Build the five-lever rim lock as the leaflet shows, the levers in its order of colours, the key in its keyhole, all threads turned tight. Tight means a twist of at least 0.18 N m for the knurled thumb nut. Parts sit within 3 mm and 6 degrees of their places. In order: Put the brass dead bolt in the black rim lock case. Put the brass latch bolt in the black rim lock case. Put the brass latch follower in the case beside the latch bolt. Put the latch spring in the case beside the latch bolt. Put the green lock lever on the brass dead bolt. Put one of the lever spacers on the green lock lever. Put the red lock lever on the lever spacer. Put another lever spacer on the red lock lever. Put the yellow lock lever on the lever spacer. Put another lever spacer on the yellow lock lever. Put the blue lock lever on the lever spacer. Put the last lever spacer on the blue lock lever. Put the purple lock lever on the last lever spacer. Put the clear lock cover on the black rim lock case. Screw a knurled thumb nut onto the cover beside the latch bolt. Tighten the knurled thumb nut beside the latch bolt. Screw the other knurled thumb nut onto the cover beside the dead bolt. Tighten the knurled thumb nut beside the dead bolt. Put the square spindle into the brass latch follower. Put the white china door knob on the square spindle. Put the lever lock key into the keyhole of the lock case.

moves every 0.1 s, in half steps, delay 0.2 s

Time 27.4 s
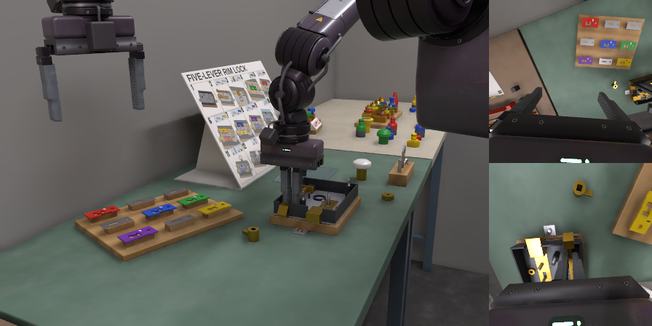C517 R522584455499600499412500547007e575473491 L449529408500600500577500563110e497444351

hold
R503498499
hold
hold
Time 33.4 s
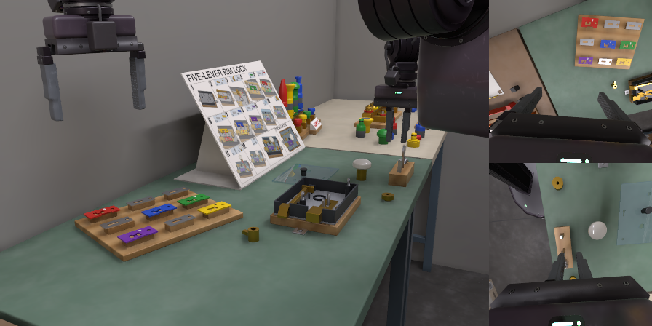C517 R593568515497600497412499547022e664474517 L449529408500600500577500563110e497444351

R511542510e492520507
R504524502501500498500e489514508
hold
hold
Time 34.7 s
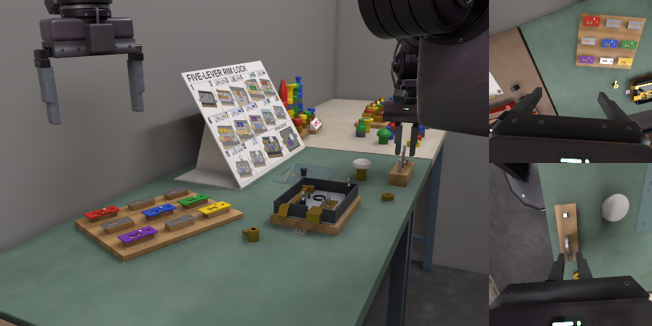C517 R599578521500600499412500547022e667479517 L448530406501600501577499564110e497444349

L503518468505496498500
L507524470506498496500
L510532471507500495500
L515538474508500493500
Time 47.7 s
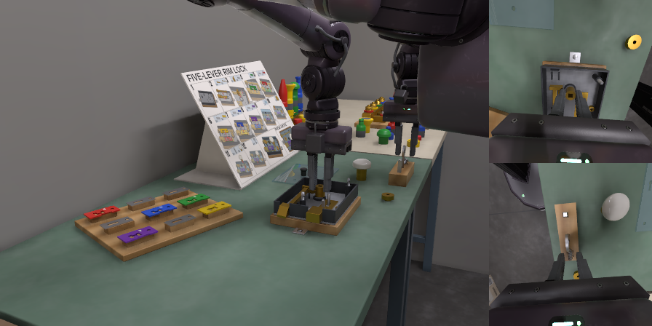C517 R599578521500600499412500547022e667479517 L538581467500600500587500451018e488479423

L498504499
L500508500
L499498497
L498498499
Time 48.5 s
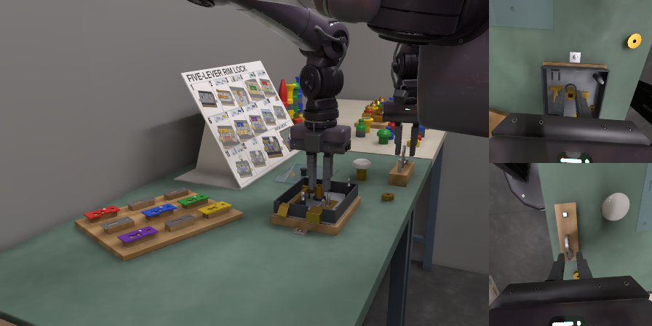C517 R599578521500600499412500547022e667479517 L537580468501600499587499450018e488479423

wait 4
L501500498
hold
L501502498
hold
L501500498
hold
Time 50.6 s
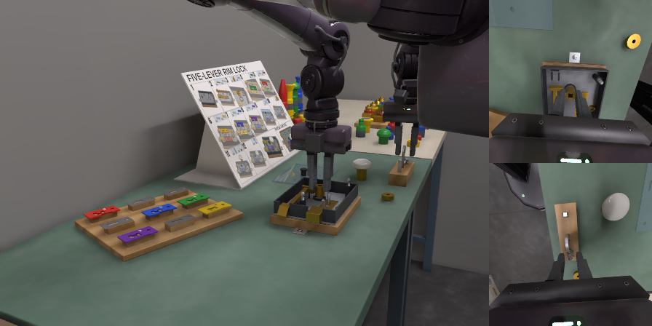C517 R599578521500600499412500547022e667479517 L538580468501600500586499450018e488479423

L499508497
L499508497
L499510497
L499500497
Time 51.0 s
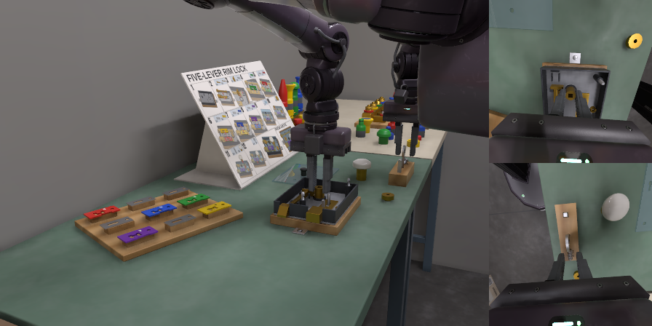C517 R599578521500600499412500547022e667479517 L537581468501600501586500449018e488480423

hold
hold
hold
hold
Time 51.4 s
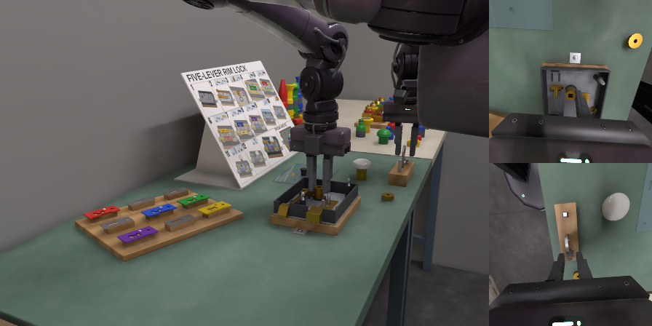C517 R599579521500600499412500547022e667479517 L537581468501600500586499449018e488480422

hold
hold
L502500496
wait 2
L499502497
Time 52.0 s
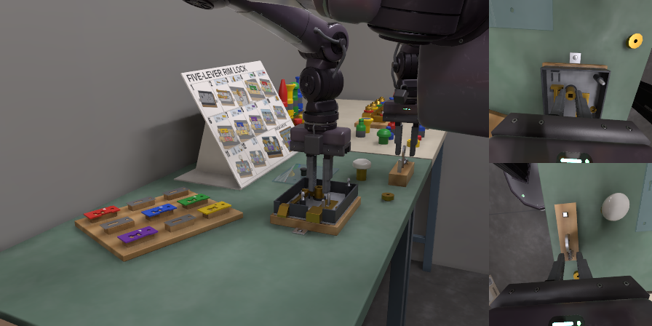C517 R599578521500600499412500547022e667479517 L537581468501600501586500449018e488480422

hold
L497502496
L498502495
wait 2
L499502493
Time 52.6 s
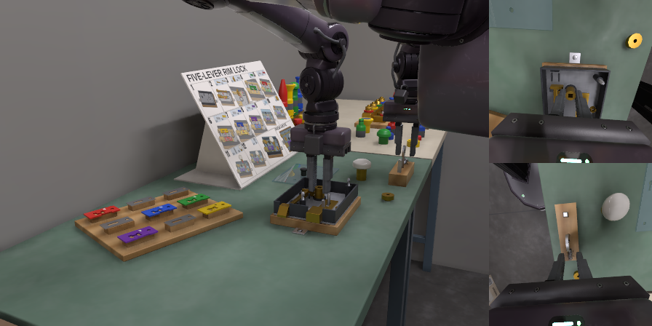C517 R599578521500600499412500547022e667479517 L537581468501600501586500449018e487480422

L501502494
hold
L502500496
L504502497
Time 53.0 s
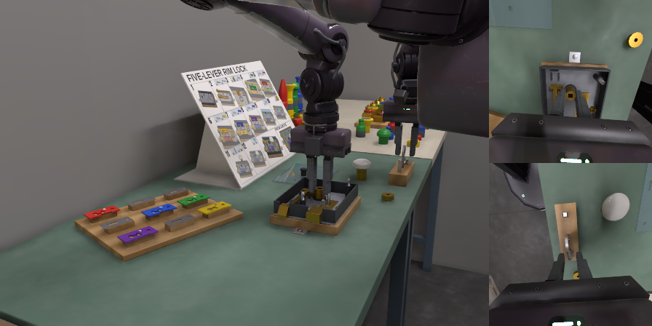C517 R599578521500600499412500547022e667479517 L537582467501600501586500449018e487480422

hold
L501502498
L501502498
L500504500
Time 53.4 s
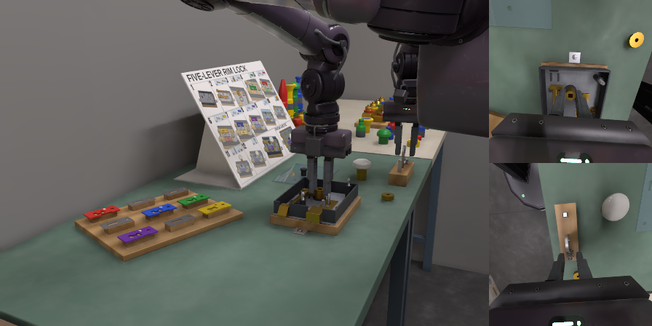C517 R599578521500600499412500547022e667479517 L538582467500600501586500449018e488481423

L501502498
L499502497
hold
hold
hold
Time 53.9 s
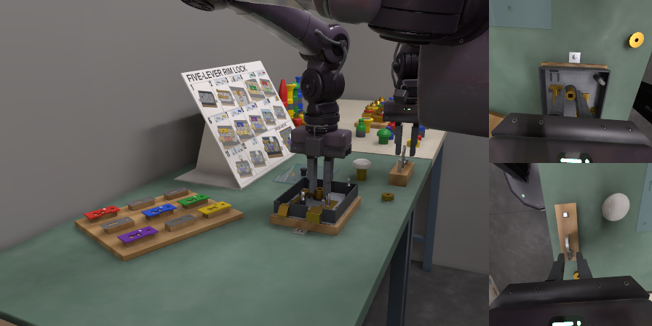C517 R599578521500600499412500547022e667479517 L538582467501600501586500449018e488481423

hold
hold
L499498497
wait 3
L501500498502500501510
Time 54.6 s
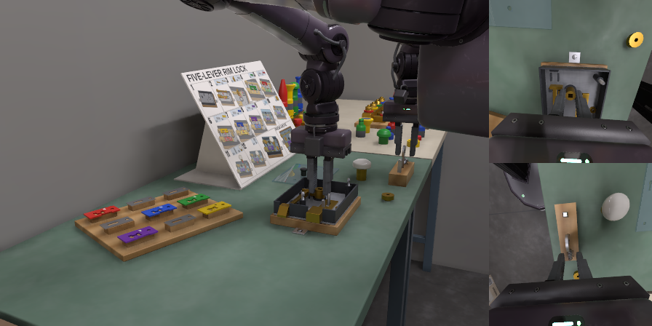C517 R599578521500600499412500547022e667479517 L537582467501600500586499449018e488481422

L501500498502500501506
L499500497500500500500
hold
hold
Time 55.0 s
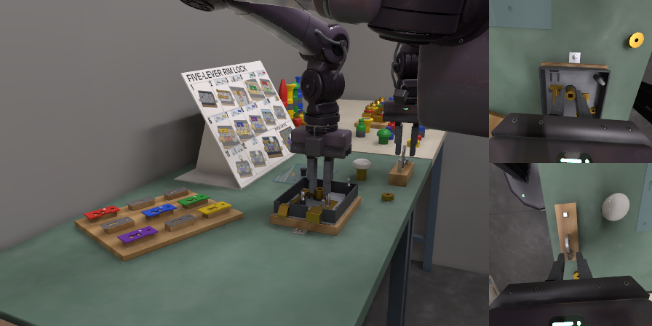C517 R599578521500600499412500547022e667479517 L538582467500600501586500449018e488481423

hold
R501496498 L499496497
R503488499 L499484497
R506482501503500499500 L496472498
R504494500 L479472496500502500500
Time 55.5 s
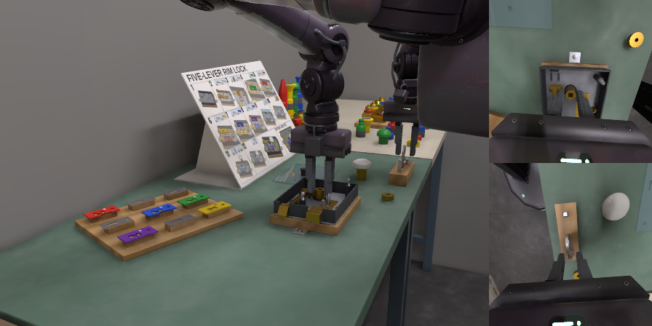C517 R599578521500600499412500547022e667479517 L537582467501600501586500449024e487481422

R503508499 L455478495500504500500
R501510498 L422488494500508500500
L398498493500512500517
L385504493500516500500e475490444
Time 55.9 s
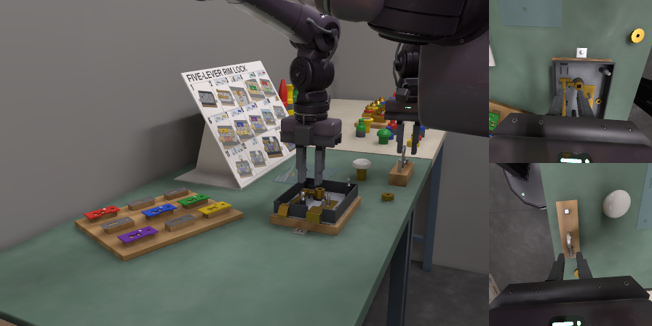C517 R600578522500600500412500547022e668480516 L530576467500600501585500447024e485478418

L382504493500518500500e482490452
L384506494500518500500e486494461
L384510494499518502500
L385510493499518502500
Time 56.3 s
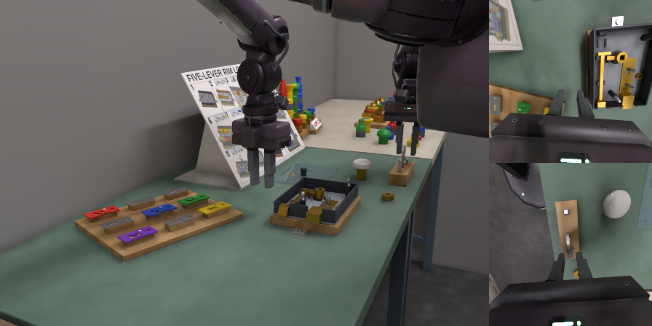C517 R600578522500600500412500547022e668480516 L505577466501600500578499437025e479476405

L389510493500516500500
R499498497 L402508495502514501500e494516490
L420508495501510503500e494522495
Re496506503 L445506494499506502500
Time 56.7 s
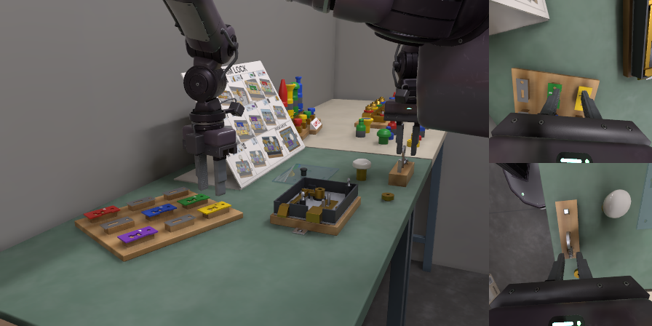C517 R600578522500600500412500547022e668480516 L480580465501600500569499428041e477476399

L466502496
L486500497
L496498498502500501500
L501500498
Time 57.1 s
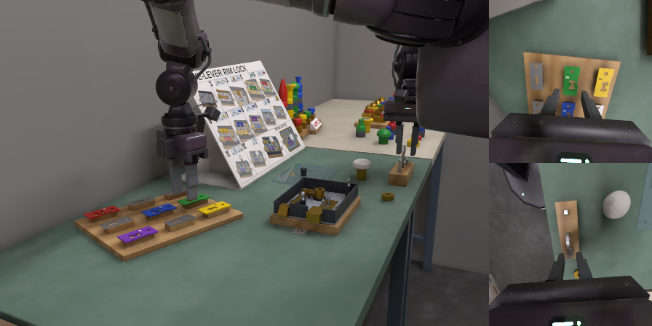C517 R600578521500600500412500547022e668481516 L468581465500600499566499425041e476479398

hold
hold
hold
L503498499
L504498500
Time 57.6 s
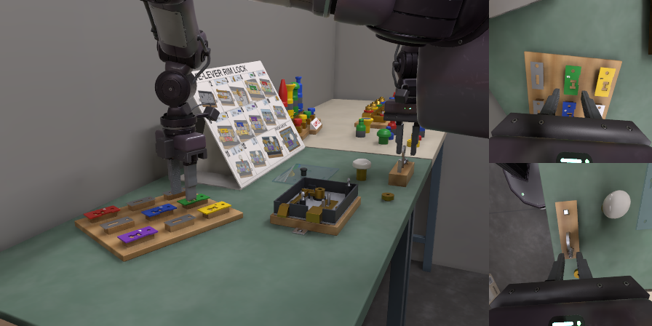C517 R600578521500600500412500547022e668481516 L468581465500600500566500425041e476479398

hold
hold
hold
R501510498
R499520497
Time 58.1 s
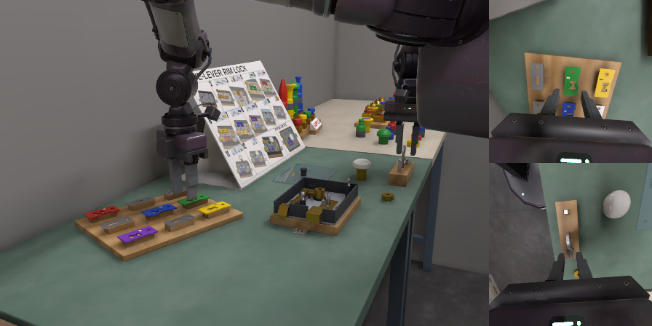C517 R600578522500600500412500547022e668481516 L469581465500600500566500425041e476479398

R499522497e492516507
R501518498
hold
hold
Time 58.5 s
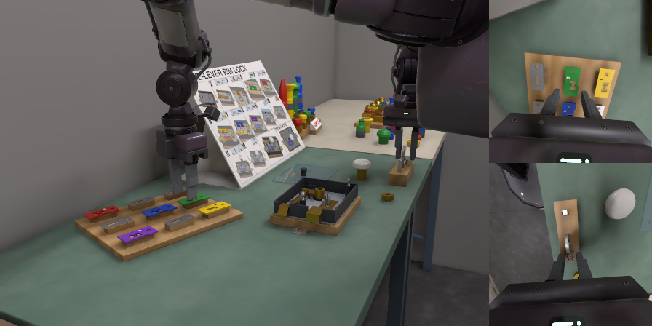C517 R600581521500600500412500547022e667483517 L469581465500600500566500425041e476479398

hold
R501500498502500501478
R501500498
hold
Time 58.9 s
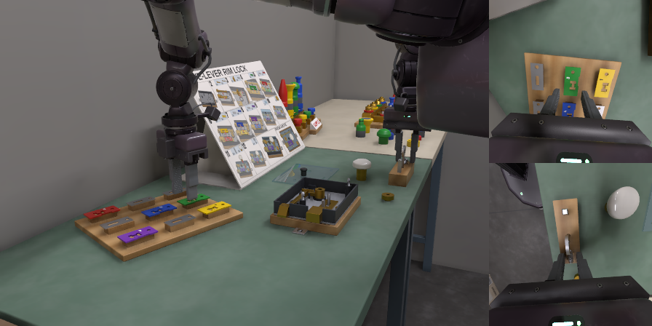C517 R600583521500600500412500547022e667483517 L469581465500600500566500425041e476479398

hold
hold
hold
hold
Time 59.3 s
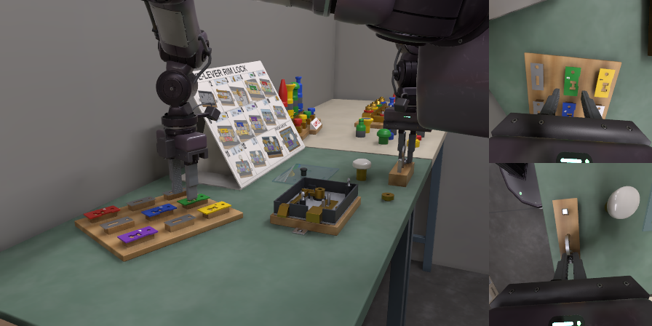C517 R600583521500600501412500547009e667483517 L469581465500600500566500425041e476479398

hold
R499482497
R495468497
R471462499
R443462502
R411470499
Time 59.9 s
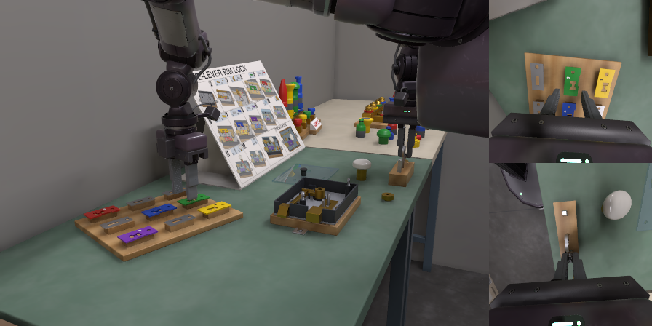C517 R599579521500600501412499547009e668483517 L469581465500600500566500425041e476479398

R388478494
R379484483
R380488470499500502500
R387492453e381490500
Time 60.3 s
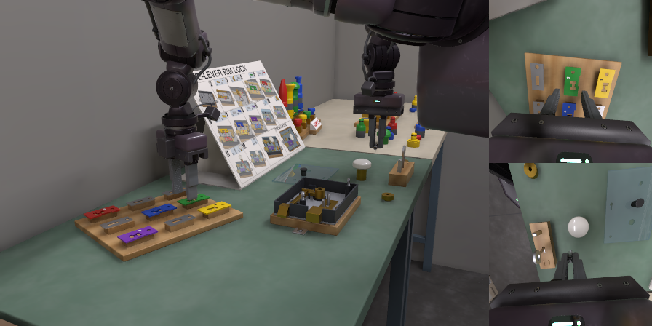C517 R578573521500600501412500547009e650477522 L469581465500600500566500425041e476479398

R394494439
R406494425
R418496411
R430500399e407500470
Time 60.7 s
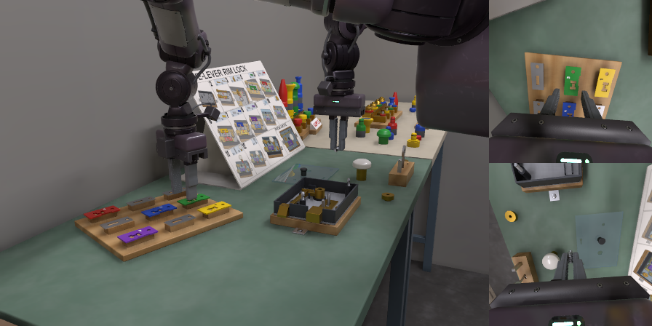C517 R553571510500600500412500547009e624475522 L469581465500600500566500425041e476479398

R442502394e412488462
R457506404e423492461
R470514419 L503498499
R484526444
